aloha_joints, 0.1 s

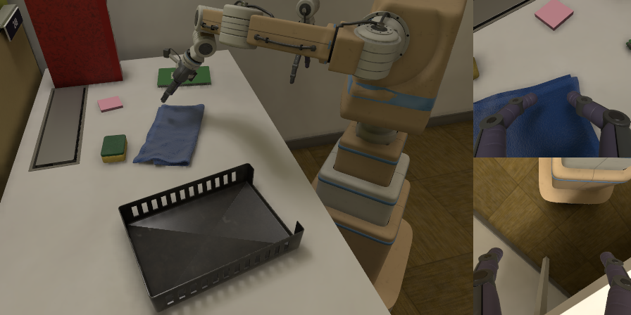R joints 99 20 -96 115 -84 3 95, 335 -155 73, 0 0 -100, 0 100 0, 126, tips 0 -74 146, 0 74 147. L joints 98 12 -111 58 -60 -18 -120, 640 247 82, 55 18 -82, 25 -97 -5, 39, tips 0 28 146, 0 -27 147. Torso joints 401. Camera -76 1031 672, 39 -67 -64, -86 -50 0
[1.702, 0.217, -1.939, 1.011, -1.046, -0.315, -2.101, 0.31, 0.000, 0.028, 0.146, 0.000, -0.027, 0.147, 1.722, 0.349, -1.670, 2.002, -1.474, 0.053, 1.650, 1.00, 0.000, -0.074, 0.146, 0.000, 0.074, 0.147, 0.401]

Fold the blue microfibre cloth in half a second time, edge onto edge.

[1.743, 0.395, -1.908, 1.268, -1.139, -0.357, -1.994, 0.33, 0.000, 0.029, 0.146, 0.000, -0.029, 0.147, 1.722, 0.349, -1.670, 2.002, -1.474, 0.053, 1.650, 1.00, 0.000, -0.074, 0.146, 0.000, 0.074, 0.147, 0.401]
